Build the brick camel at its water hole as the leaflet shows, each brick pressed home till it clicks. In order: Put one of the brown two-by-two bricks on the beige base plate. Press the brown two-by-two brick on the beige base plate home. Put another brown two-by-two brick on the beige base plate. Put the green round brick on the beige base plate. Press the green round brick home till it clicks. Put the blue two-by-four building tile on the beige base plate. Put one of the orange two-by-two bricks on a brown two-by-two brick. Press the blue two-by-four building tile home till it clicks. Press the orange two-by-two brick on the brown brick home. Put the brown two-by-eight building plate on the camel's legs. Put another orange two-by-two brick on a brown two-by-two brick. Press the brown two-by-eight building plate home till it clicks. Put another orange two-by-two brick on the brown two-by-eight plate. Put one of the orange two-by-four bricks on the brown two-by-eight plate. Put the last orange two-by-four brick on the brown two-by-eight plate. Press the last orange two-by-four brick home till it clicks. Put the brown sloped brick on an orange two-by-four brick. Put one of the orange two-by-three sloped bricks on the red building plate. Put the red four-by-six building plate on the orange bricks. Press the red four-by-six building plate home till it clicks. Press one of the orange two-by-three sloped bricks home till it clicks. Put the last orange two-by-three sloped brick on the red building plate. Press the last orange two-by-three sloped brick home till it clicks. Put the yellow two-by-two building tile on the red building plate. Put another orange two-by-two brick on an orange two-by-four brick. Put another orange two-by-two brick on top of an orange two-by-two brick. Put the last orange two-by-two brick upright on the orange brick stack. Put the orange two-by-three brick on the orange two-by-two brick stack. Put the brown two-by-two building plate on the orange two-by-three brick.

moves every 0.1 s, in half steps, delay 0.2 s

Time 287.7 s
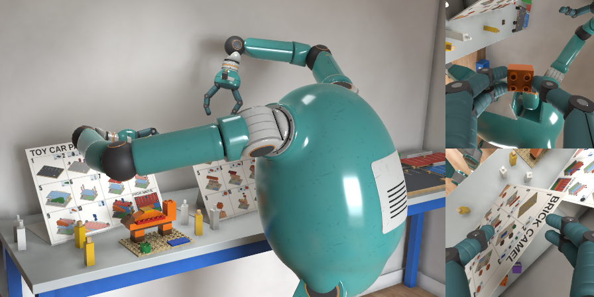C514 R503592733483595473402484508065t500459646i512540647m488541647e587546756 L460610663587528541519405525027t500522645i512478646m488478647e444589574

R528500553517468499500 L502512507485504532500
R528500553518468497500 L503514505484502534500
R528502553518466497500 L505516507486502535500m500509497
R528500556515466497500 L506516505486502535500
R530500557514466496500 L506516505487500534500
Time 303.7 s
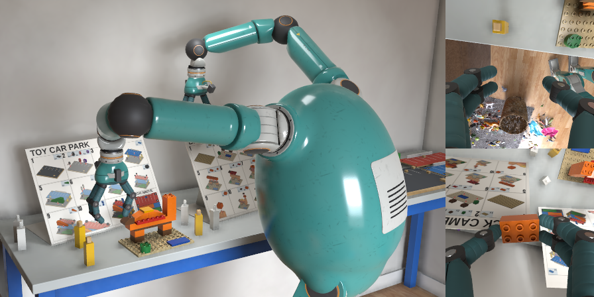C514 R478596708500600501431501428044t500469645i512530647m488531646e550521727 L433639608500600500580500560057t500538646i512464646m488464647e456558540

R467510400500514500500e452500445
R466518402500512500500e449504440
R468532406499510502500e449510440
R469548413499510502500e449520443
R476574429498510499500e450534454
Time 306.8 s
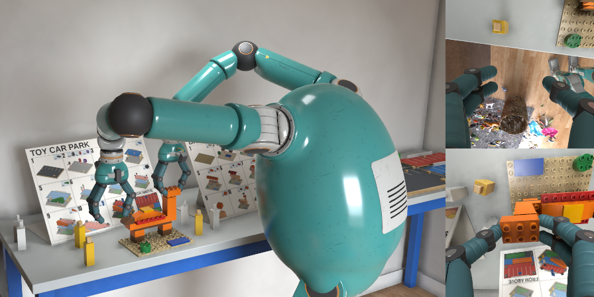C514 R465640670499600500419500441041t500471645i512530646m488530646e520541701 L433640608500600500580500560057t500538646i512464646m488464647e456558540

R502514501499500502500
R502518501
R502518501499500502500e497504497
R503520500e498504499
R504522501e497508500
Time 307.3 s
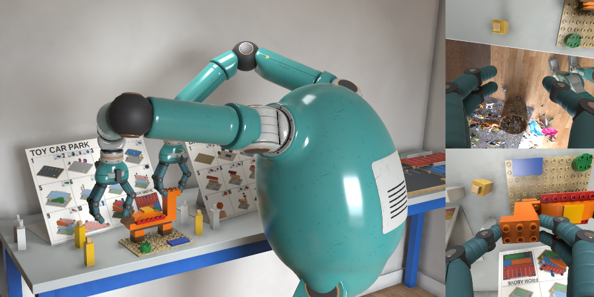C514 R465641671496600499419496441041t500471645i512529646m488529646e520541702 L433640607500600500580500560057t500538646i512464646m488464647e456558540

R503522500498500499500e496510499
hold
hold
hold
R500510500501500496500t500512497i500491498m500491498
R500500500504500493500t500501500i500500501m500500501
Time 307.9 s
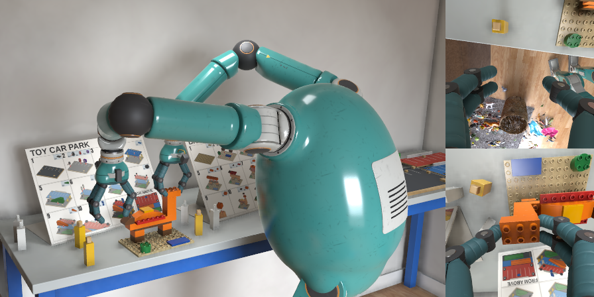C514 R465642671496600498419496441041t500471644i512529646m488530646e520540702 L433640607500600500580500560057t500538646i512464646m488464647e456558540

R498500499t500499500i500501500m500501500
R501498498t500497500i500502500m500502500
R501486498t500497500i500503500m500503500
R500472500t500493500i500506500m500506500
R497466500i500506500
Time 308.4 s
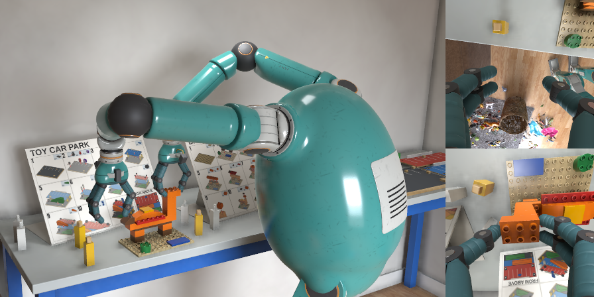C514 R465640670499600500419499441047t500468645i512532646m488533646e520540701 L433639608500600500580500560057t500538646i512464646m488464647e456558540

R500468500t500495501
R500480500i500502500
hold
Rm500501501
hold
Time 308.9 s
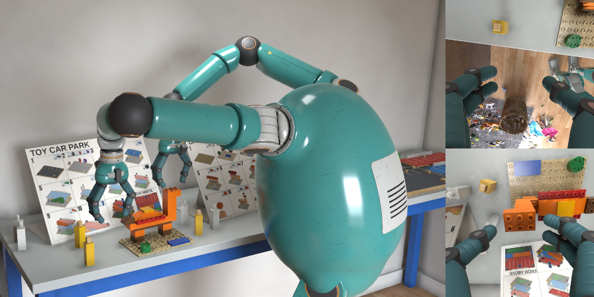C514 R465634670499600500419499441060t500461646i512538646m488538646e522537702 L433639608500600500580500560057t500538646i512464646m488464647e456558540

hold
hold
R500502500
hold
R500502500
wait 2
Rt500498500i500502500m500501500
Rt500489503i500511503m500510502
Rt500477503i500521503m500518502
Rt500469500i500531500m500530500
Rt500475498i500522499m500527498
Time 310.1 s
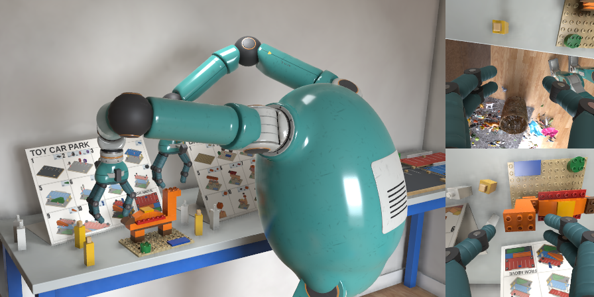C514 R465634670499600500419499441072t500455647i512544648m488543648e522537702 L433640608500600500580500560057t500538646i512464646m488464647e456558540

Rt500486497i500516497
Rt500494498
hold
Ri500502499
R506500505t500508500i500492500m500492500
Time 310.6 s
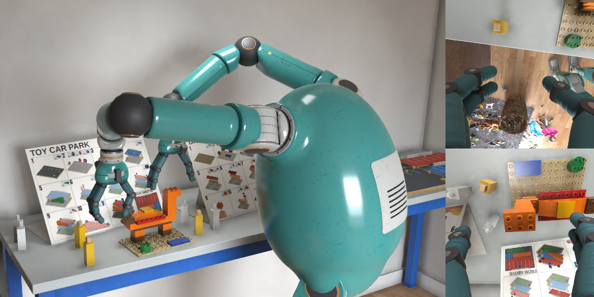C514 R465634670499600500419499441126t500426646i512572647m488573647e522537702 L433640608500600500580500560057t500538646i512464646m488464647e456558540

R516498512t500512500i500488500m500488500e509486508
R534494524t500511500i500489500e523470520
R555490537t500509499i500490499m500490499e535460533
R572490551t500507499i500489499m500490499e546456545
R581490559t500506500i500489500m500489500e553456551
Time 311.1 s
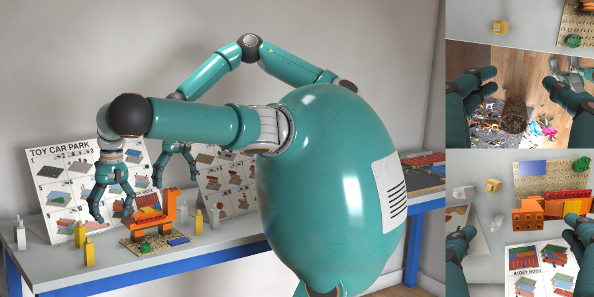C514 R471633674499600500419499441107t500437646i512561647m488562647e526532707 L433640607500600500580500560057t500538646i512464646m488464647e456558540

R586496566t500506500i500488500m500488500e558464555
R583494566t500507500i500487495m500488497e562466551 Le501496498
R583500566t500508500i500488492m500488493e564482561
R583506569500498497500t500508500i500487485m500487487e573506584
R580502572t500508497i500490488m500488487e583522593
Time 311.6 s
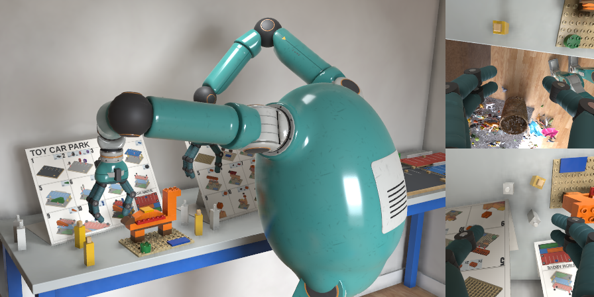C514 R496632693499600499419499441075t500448646i512540642m488542644e543522722 L433640607500600500580500560057t500538646i512464646m488464647e456558540

R580506572t500509494i500497493m500497493e587530586
R580506569t500509490i500497497m500497495e597538581
R580506569t500512487m500498498e608542574
R580506569t500511495m500498499e615536560
R582508568501498498500t500499501i500499500m500499500e615542547
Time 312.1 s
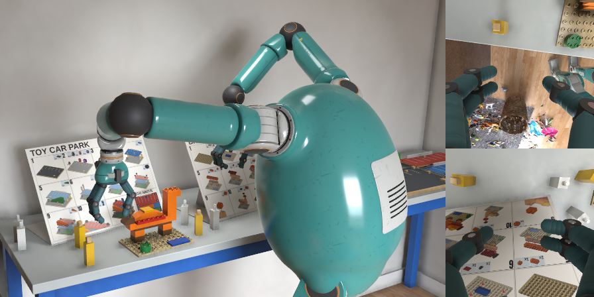C514 R516633711499600499420499440053t500461638i512531631m488531631e570531746 L433640608500600500580500560057t500538646i512464646m488464647e456558540

R583508566501498498500t500499498e626546538
R584506565t500500495e629544522
R585508563t500504495
R587510562t500502499i500497499m500497499
R589512559t500506499i500494498m500493498
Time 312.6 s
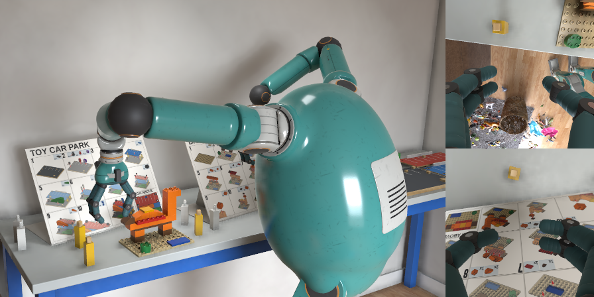C514 R538634730499600500420499439045t500467631i512529631m488530631e604542753 L433639608500600500580500560057t500538646i512464646m488464647e456558540

R590512554500498500500t500499500i500499500m500499500
R593518548t500500499i500502501m500502501
R594524541m500504501
R593532533501500498500
R594540523m500501500e573516446
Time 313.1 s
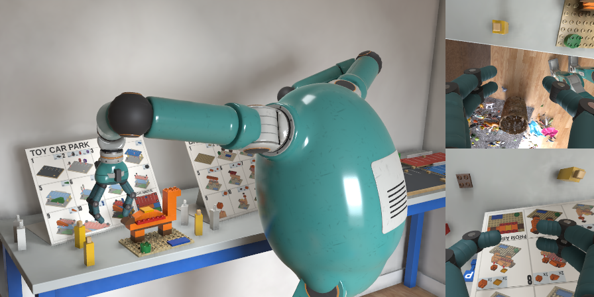C514 R566639746499600499421499439042t500469630i512528630m488529631e636553744 L433640608500600500580500560057t500538646i512464646m488464647e456558540

R590552515i500501500e556504451
R582564510e532492466
R564570505e506484490
R544568504e484482513
R526558504e471486525
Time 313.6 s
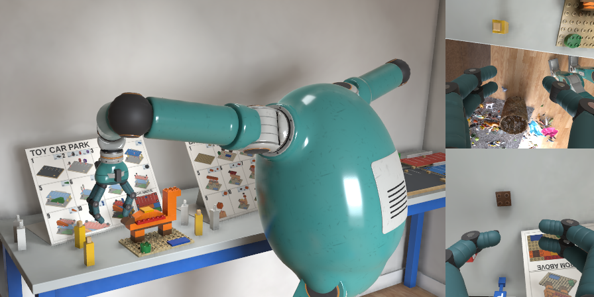C514 R590655750500600500421500439043t500469629i512529631m488529631e649553734 L433639607500600500580500560057t500538646i512464646m488464647e456558540

R513542503e471492525
R506526500e480498517
hold
R500502500
hold
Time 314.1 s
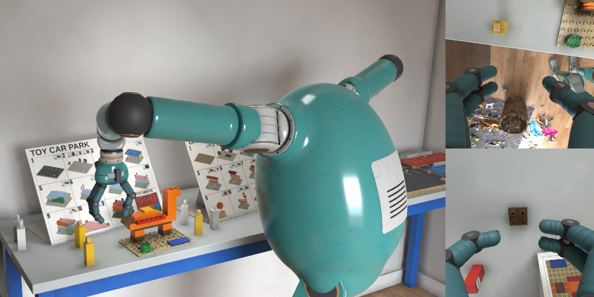C514 R593665750500600500421500439043t500469629i512529631m488529631e643551739 L433640608500600500580500560057t500538646i512464646m488464647e456558540

hold
R502512501
R502526501
R500538500500498500500
R500546500
R500542500
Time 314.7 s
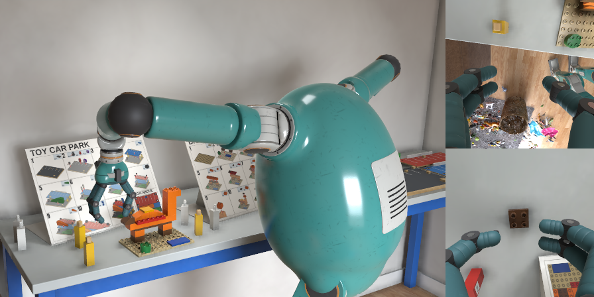C514 R594670751500600500422500438043t500469629i512529631m488529631e639553742 L433640608500600500580500560057t500538646i512464646m488464647e456558540

R500532500
R500522500
R501516498
hold
R500502500
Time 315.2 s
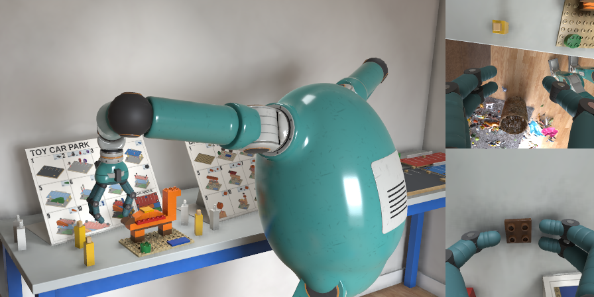C514 R594678750500600500422500438043t500469629i512529631m488529631e632556748 L433640608500600500580500560057t500538646i512464646m488464647e456558540

hold
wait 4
R500502500
R500504500
R502506501
R502500501
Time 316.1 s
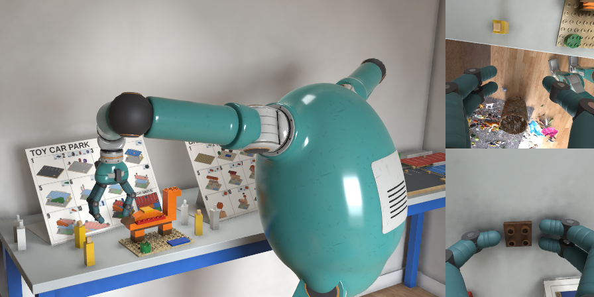C514 R593679750500600500422500438043t500469629i512529630m488529630e632556748 L433640608500600500580500560057t500538646i512464646m488464647e456558540

hold
hold
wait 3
R500498500t500506500i500495500m500495500
R500494500
Ri500495500m500495500
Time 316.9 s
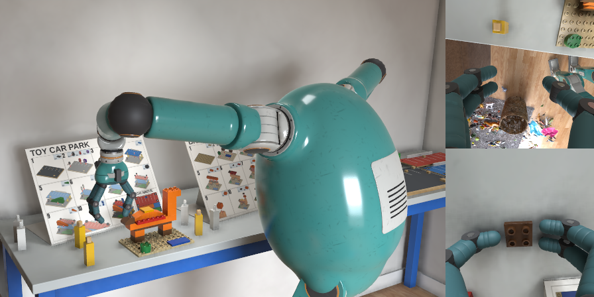C514 R594679751500600500422500438041t500470629i512529631m488529631e632556748 L433640608500600500580500560057t500538646i512464646m488464647e456558540

Ri500495500m500495500
Rt500502500i500495500m500495500
Ri500495500m500495500
Rt500503500i500495500m500495500
Rt500503500i500495500m500495500
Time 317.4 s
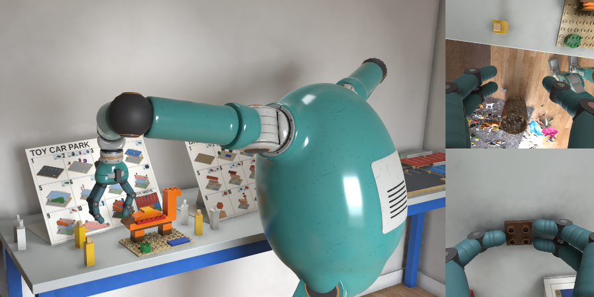C514 R594678751500600500422500438029t500476629i512522630m488522630e632555747 L433640608500600500580500560057t500538646i512464646m488464647e456558540

Rt500499500i500500501m500500501
Rt500501499i500499499m500499499
Rt500503498i500498498m500498498
hold
R500498500t500504499i500497499m500497499
R500488500
R500474500
R498450499
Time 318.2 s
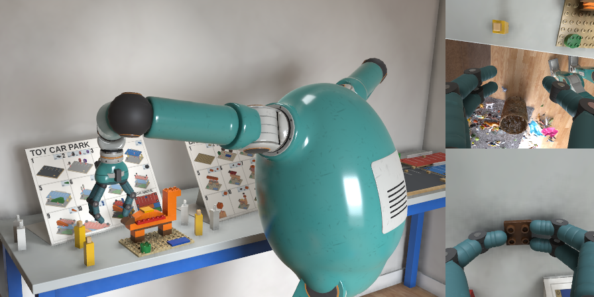C514 R594678751500600500422500438025t500477629i512519630m488519630e633555747 L433640608500600500580500560057t500538646i512464646m488464647e456558540

R494430498
R483414498500504500500e542472457
R466406497500508500500e531478464
R447412494498514499500
R430424492498522499500
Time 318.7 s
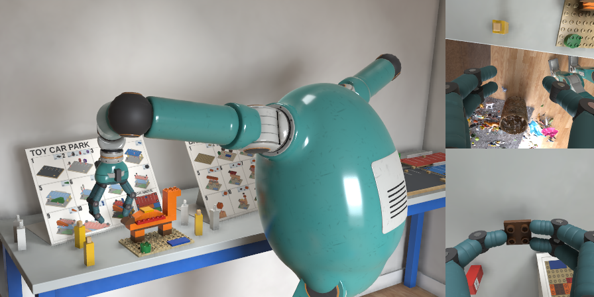C514 R591660750500600500420500440025t500477630i512519630m488519630e644549736 L433639608500600500580500560057t500538646i512464646m488464647e456558540

R416436491500526500500
R408446484500528500500
R406454477500530500500
R404460470500532500500
R405468463500534500500
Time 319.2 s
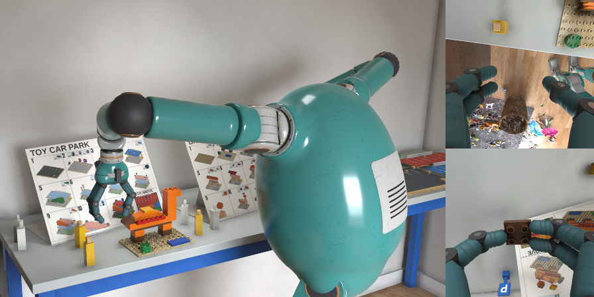C514 R570641747500600500409500459025t500477630i512519630m488519630e635550744 L433640608500600500580500560057t500538646i512464646m488464647e456558540

R406474456500536500500
R410480449500536500500e399496537
R411484444500536500500e393494532
R413486441500538500500
R416488441500538500500
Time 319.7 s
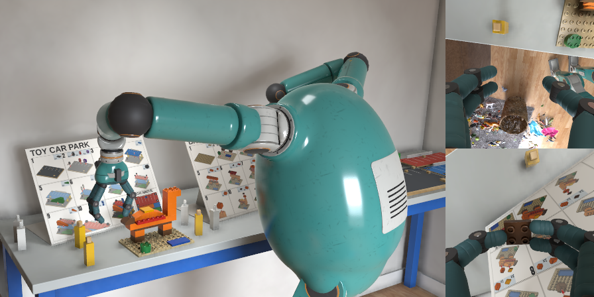C514 R544633735500600501400500490025t500477630i512519630m488519630e609551755 L433639608500600500580501560057t500538646i512464646m488464647e456558540

R415488440499538502500
R416490438499538502500
R417492437502538501500e390494487
R419492435502538501500e391492477
R418492432500538500500e394496470
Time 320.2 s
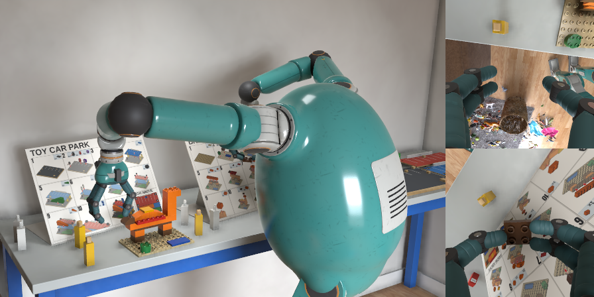C514 R520630718501600500403500526025t500477630i512519630m488519630e578551756 L433640608500600500580501560057t500538646i512464646m488464647e456558540

R417492434500536500500e398498462
R417492434499534502500e403500456
R417494431499534502500e408500450
R417492431502532501500
R417490431502530501500
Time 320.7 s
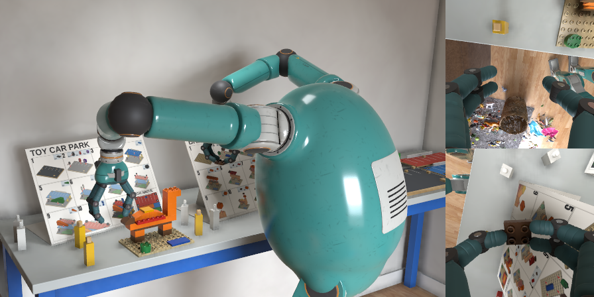C514 R498628699501600500418501557025t500477630i512519630m488519630e549550745 L433640608500600500580500560057t500538646i512464646m488464647e456558540

R418494432499528502500
R418496432499526502500
R418502432502520501500e430510421
R421512435502514501500e437514420
R440530451499508502500e454526437
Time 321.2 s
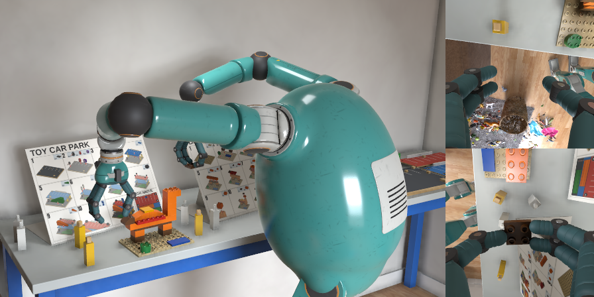C514 R475626680501600500436501577025t500477630i512519630m488519630e528553725 L433640608500600500580501560057t500538646i512464646m488464647e456558540

R461542469
R482544487t500504498i500497500m500497500
R494536498
R499518502
R500506500502500501500
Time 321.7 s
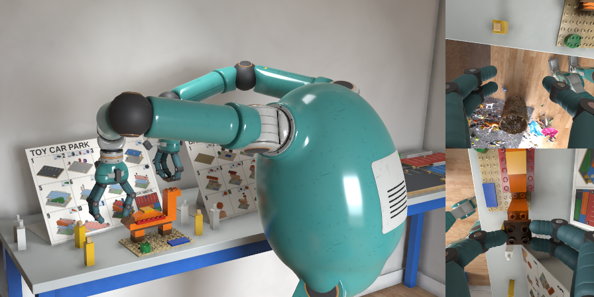C514 R463636670501600500440501580025t500477630i512519631m488519631e520560714 L433640608500600500580500560057t500538646i512464646m488464647e456558540

hold
hold
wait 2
R500498500
hold
R500498500
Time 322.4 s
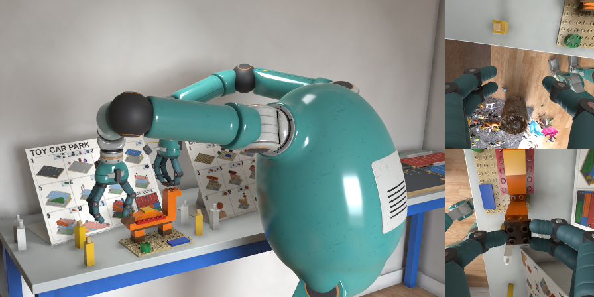C514 R463636670500600500440500580025t500477630i512519631m488519631e520560714 L433640608500600500580500560057t500538646i512464646m488464647e456558540

hold
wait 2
R501506498499500502500
R503512497
R501512498499502502500
R501510498
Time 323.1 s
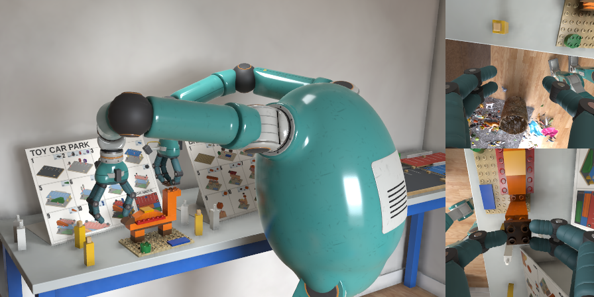C514 R463637670500600500440500580025t500477630i512519631m488519631e520561715 L433640608500600500580500560057t500538646i512464646m488464647e456558540

R500512500500500500500
R498512499
R500508500
R500504503
R502504501
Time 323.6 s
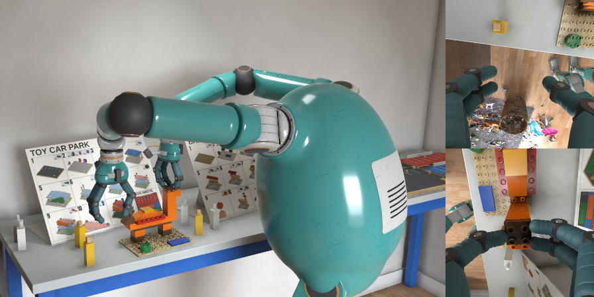C514 R463640670499600500441500580025t500477630i512519631m488519631e520562715 L433640608500600500580500560057t500538646i512464646m488464647e456558540

R503504503
R503504500
R501506498
R501508498
R500510500
R502514501502500501500
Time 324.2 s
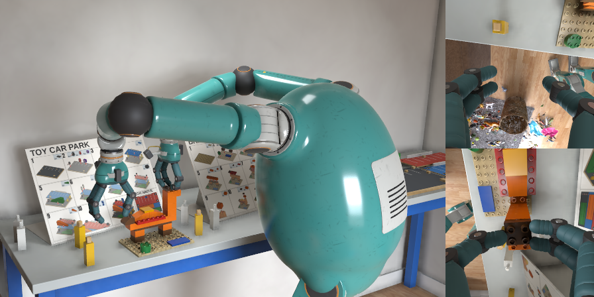C514 R463640670499600500441500581025t500477629i512519631m488519631e520562715 L433640608500600500580500560057t500538646i512464646m488464647e456558540

R502516501
R502516501504500501500
R503518500504500501500
hold
hold
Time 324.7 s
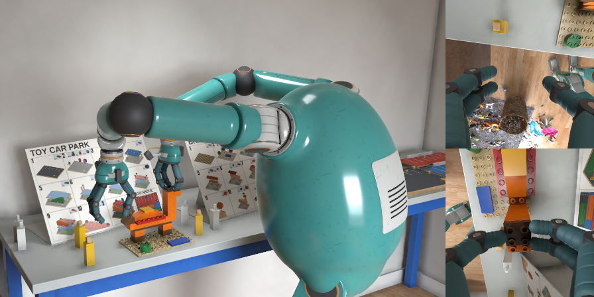C514 R463641670497600502441497581025t500476629i512519630m488519630e520562715 L433640607500600500580500560057t500538646i512464646m488464647e456558540

R502508501497500497500t500503500i500498500m500498500 L497500500t500504500i500496500m500496500
R500502500494500495500t500501500i500499500m500499500 L497502500t500509500i500491500m500491500
R500502500t500499500i500501500m500501500 L497500500501500498500
R500500500t500498499i500502500m500503500
R503486500t500496500i500504500m500504500
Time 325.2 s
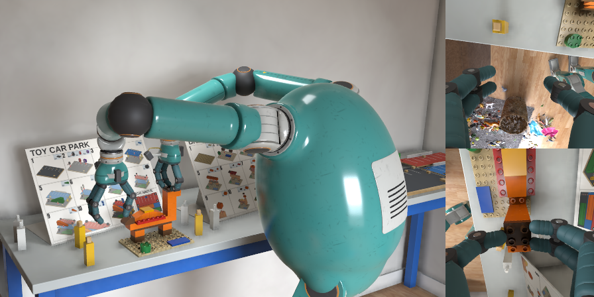C514 R463641670499600500441500581025t500476629i512519630m488519630e520563715 L433640607500600500580500560068t500543646i512458647m488458647e456558540

R507468504t500494500i500507500m500507500
R527462524t500490504i500515505m500514505e522464530
R553470546t500489508i500513507m500512507e540462555
R572480560i500510506m500510506e554470573
R580490566i500506504m500507504e564478576
